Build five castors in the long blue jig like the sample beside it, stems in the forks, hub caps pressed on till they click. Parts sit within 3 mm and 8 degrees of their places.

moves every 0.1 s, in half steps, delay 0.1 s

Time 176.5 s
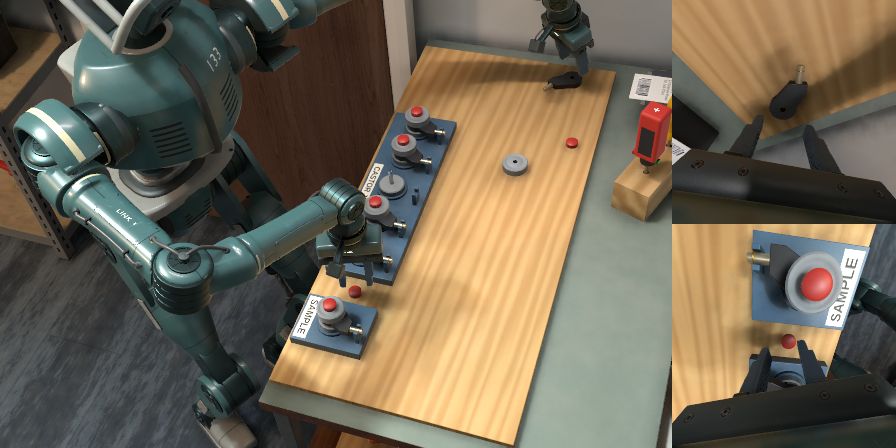C549 R471829505500600500400500500037e415758458 L589828637522597512454500589055e506751634

hold
hold
R493520505 L500518496499506498500
R486538508 L500536494499512498500
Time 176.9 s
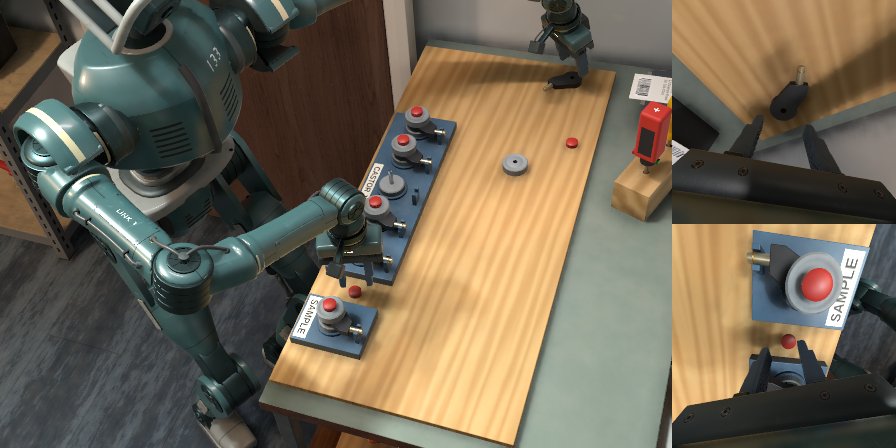C549 R471829505500600500400500501037e415758458 L589829637523597512454500589055e506751634

R488542507500498500500 L500540496500510500500
R496530501 L501532497
R500520500 L500520500
R500512500500500500463 L499514498500500500460
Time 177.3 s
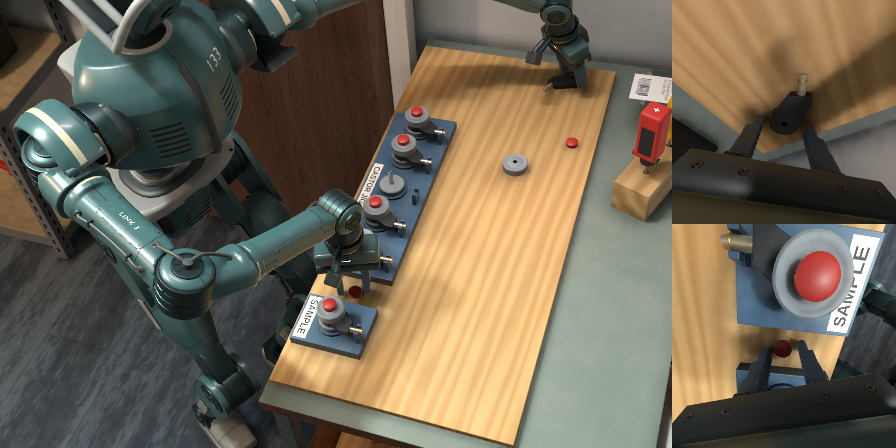C549 R469837506500600500400500500037e415762458 L590836636524597511459500591055e507754631

L500506500500500500460
R500502500 L500502500500500500460
L500500500500500500460
L500500500500500500490
